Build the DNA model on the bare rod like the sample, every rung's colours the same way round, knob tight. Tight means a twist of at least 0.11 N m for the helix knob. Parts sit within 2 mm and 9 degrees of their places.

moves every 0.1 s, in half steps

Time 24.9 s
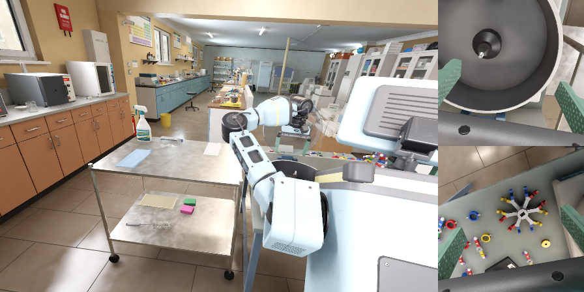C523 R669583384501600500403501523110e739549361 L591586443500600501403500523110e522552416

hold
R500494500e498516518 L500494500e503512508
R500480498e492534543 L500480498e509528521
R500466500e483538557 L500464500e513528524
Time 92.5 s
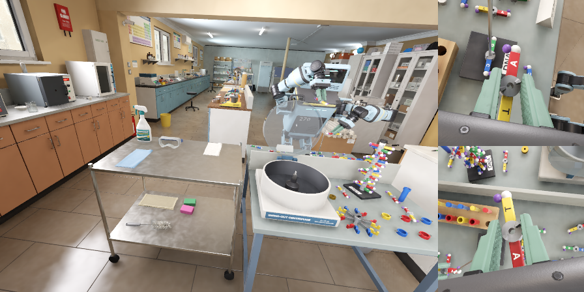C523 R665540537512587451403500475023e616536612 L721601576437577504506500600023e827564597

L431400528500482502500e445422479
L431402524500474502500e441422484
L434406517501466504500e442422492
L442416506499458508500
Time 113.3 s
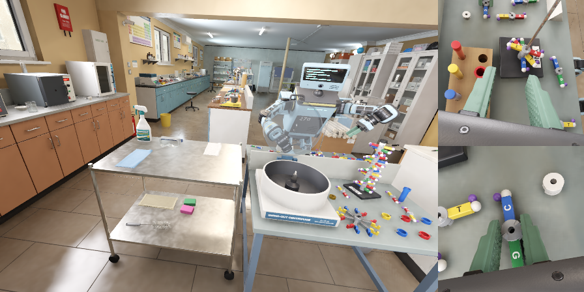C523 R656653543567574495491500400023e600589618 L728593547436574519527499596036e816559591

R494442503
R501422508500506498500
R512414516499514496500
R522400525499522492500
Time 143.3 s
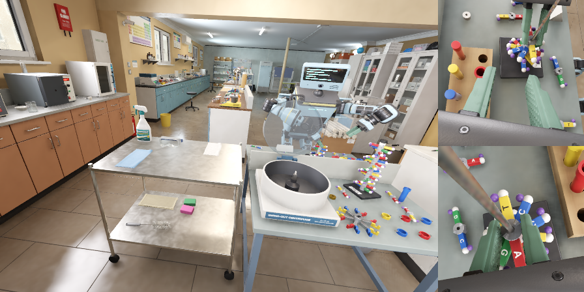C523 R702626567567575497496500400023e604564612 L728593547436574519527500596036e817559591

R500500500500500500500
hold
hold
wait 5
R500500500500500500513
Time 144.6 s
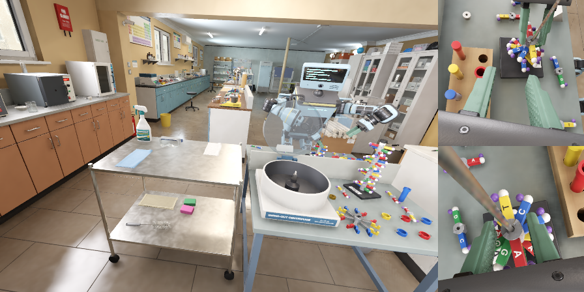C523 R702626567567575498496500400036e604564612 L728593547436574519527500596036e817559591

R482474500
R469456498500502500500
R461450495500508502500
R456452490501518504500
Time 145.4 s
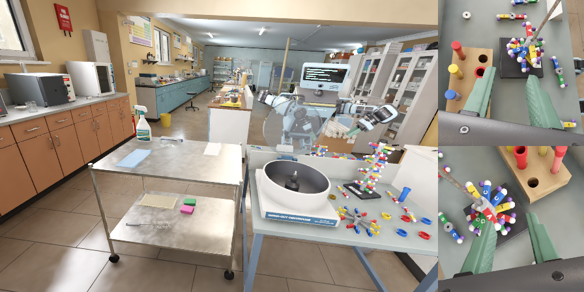C523 R683611561557579476461500408036e595550624 L728593547436574519527500596036e817559591

R414490461505562507500e481472535
R408500460505562503500e476498532
R402508459502562502500e474512530
R400514459500562502500e479516523
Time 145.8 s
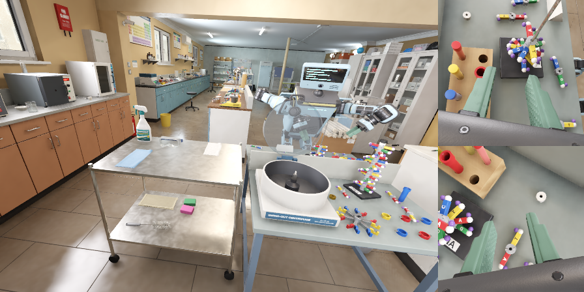C523 R661611551536581454421500439036e590548631 L728593547436574519527500596036e817559591

R402522463500564500500e482516519
R405524467500564500500e485524512
R411526470498564500500
R418526473496564501500
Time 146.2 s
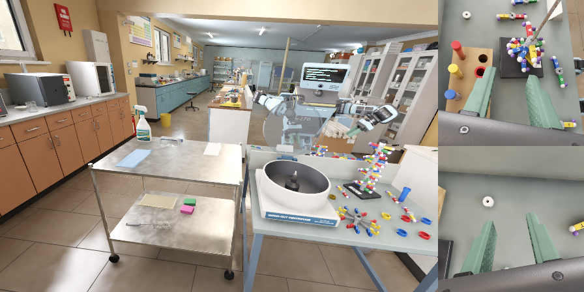C523 R641616544511580442402500481036e587552634 L728593547436574519527500596036e817559591

R424526476496562499500
R429526481496562499500
R435526485496562501500
R440524486496564503500e520506469
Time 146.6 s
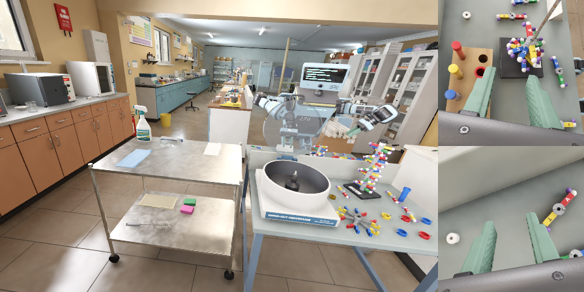C523 R628621540487579440402500521036e588556631 L728593547436574519527500596036e817559591

R444524489496564503500e525502464
R445526493496564503500
R447526495496562503500
R449526495496562503500
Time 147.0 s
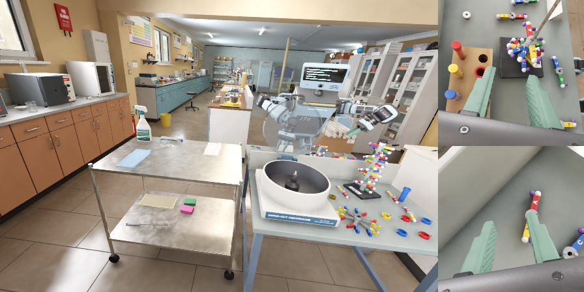C523 R615627538456576452426500567036e593558623 L728593547436574519527500596036e817559591

R453528496498560502500
R460528499499556504500e537516461
R468526500499546504500e536512465
R478526501500532502500e527514474
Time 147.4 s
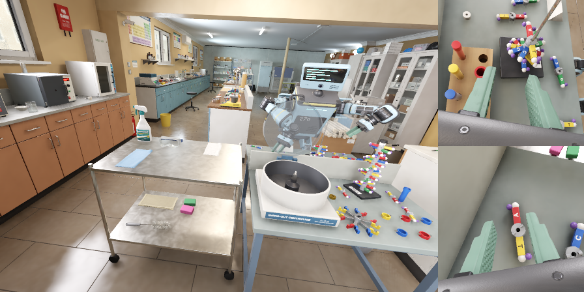C523 R606633537440574471456500590036e601562615 L728593547436574519527500596036e817559591

R488516500500516500500e513510488
Re503508495
hold
R500500502500500500500
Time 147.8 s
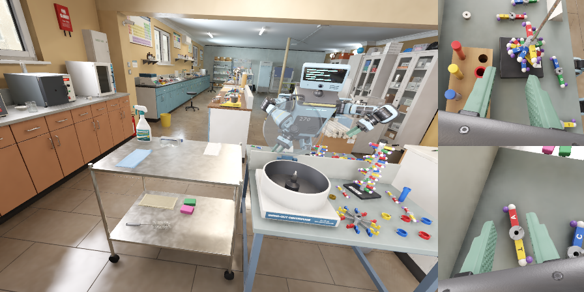C523 R605634537439574473460500592036e602563614 L728593547436574519527500596036e817559591

hold
R500504498
R497524496
R495544495500498500500
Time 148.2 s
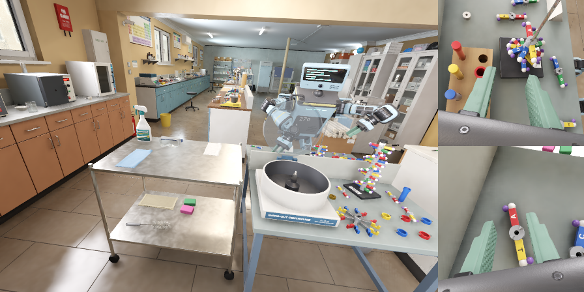C523 R605638537439574473460500592036e603564613 L728593547436574519527500596036e817559591

R493552495
R494550497500498500500
R495546497
R495538497
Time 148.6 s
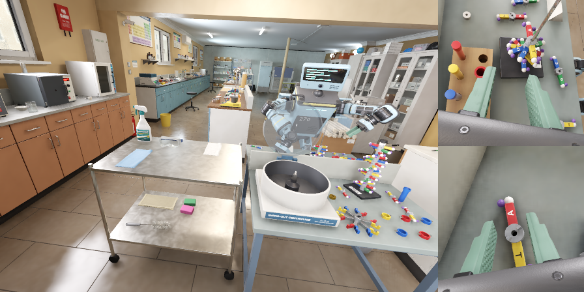C523 R604648536439574473459500591036e604570612 L728593547436574519527500596036e817559591

R498528498
R498518500
R498510500
R498506498
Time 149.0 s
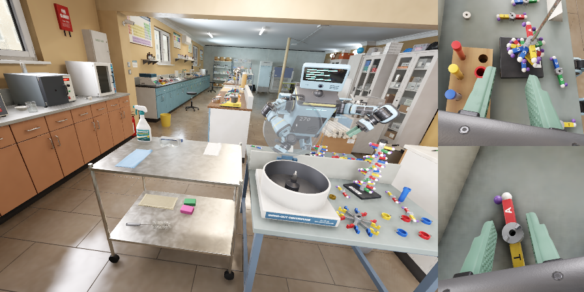C523 R603651536439574473459500591036e605573611 L728593547436574519527500596036e817559591

hold
hold
R500500500500500500464
hold
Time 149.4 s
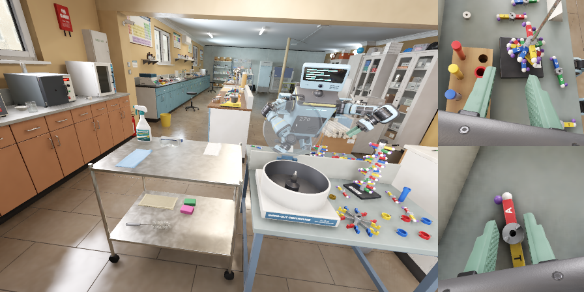C523 R603652536439574473459500591024e605573611 L728593547436574519527500596036e817559591

hold
hold
hold
R502482502e498482502
R506456503
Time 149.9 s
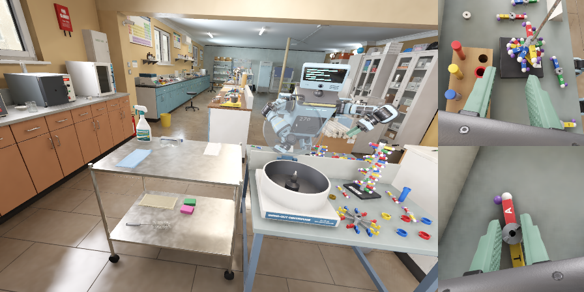C523 R603651536439574473459500591023e605572611 L728593547436574519527500596036e817559591

R515442504500492500500
R523448509502478498500
R536446509503464494500
R548444514505450491500
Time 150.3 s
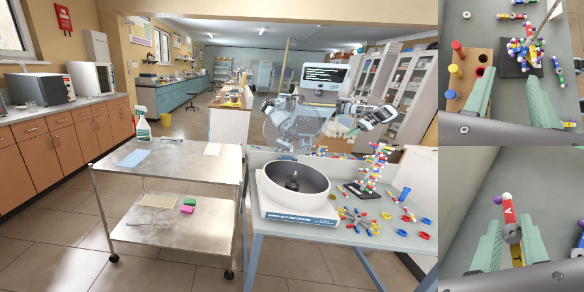C523 R607640537443575467449500586023e599564616 L728593547436574519527500596036e817559591

R557442517507440493500e456458546
R559442518507436493500e462460550
R561444518507436495500e466468547
R561444520507436495500e468476547
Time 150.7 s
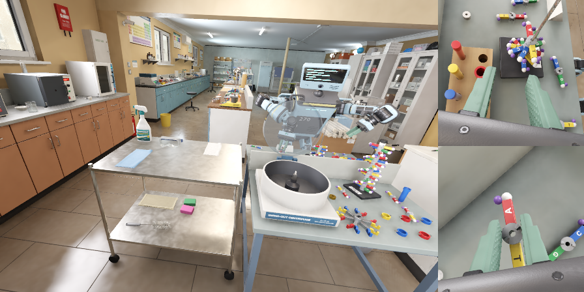C523 R619628541466580451417499556023e591557626 L728593547436574519527500596036e817560591

R561444520505436495500e475474542
R560448524506436497500
R562444526504434499500
R562442526502434500500
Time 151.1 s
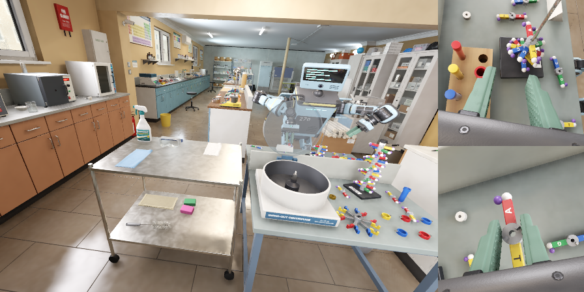C523 R634614547496583444400500506023e586552635 L728593547436574519527500596036e817559591

R562444528502434500500
R560446528500436500500e493482521
R562446528498434500500e496484515
R561446530498434500500
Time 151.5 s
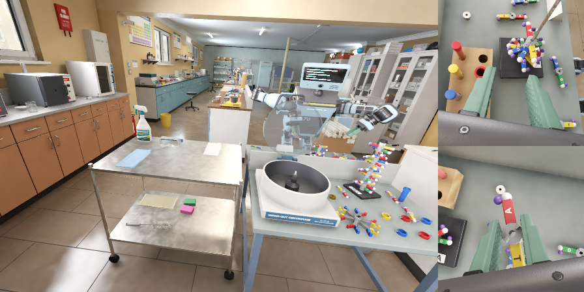C523 R647602553522583449409500459023e584549639 L728593547436574519527500596036e817559591

R561446532498434498500
R561446532495434497500
R561446534495434497500
R561448534495434497500
